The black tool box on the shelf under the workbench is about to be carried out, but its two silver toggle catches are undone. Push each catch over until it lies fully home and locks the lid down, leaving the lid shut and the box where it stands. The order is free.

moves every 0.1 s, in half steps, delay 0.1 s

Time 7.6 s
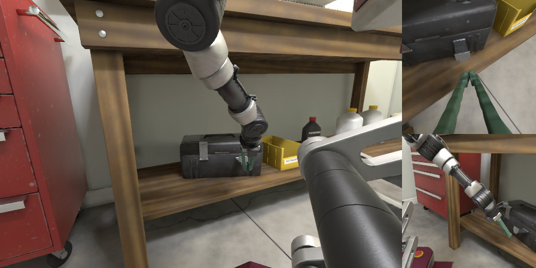C513 R539576425510581558600492495000e496463334

hold
hold
hold
R502520519504502500500e523520508
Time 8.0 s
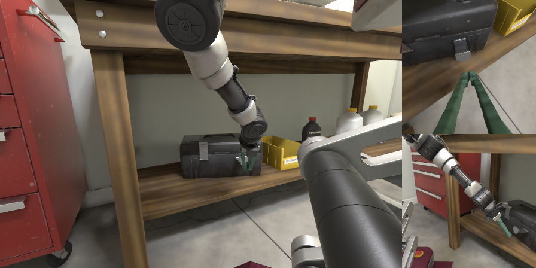C513 R538576425510581558600492495000e496463334

R499538539508502499500e546534517
R501534543510502498500e548536514
R501510539510502498500e534532503
R501484523510502498500e504518489
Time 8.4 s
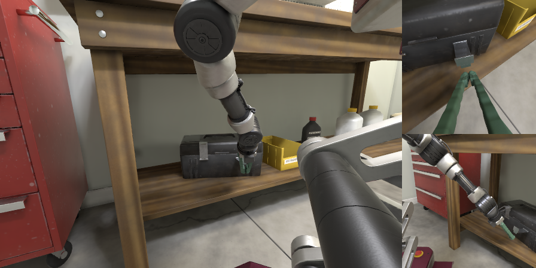C513 R538582434512577563599491493000e503469337

R502460510510502498500
R501446508510502498500
R502446514510502498500
R501448523510502498500
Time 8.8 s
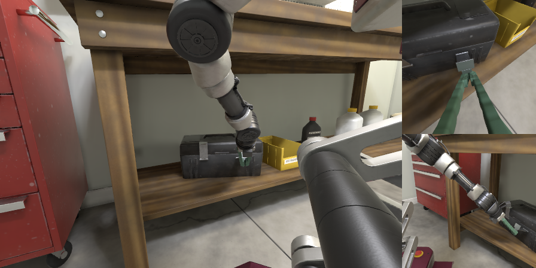C513 R538572437514572568599490491000e498467334

R503452532510502498500
R501460539510502498500
R500470541510502498500
R499480544
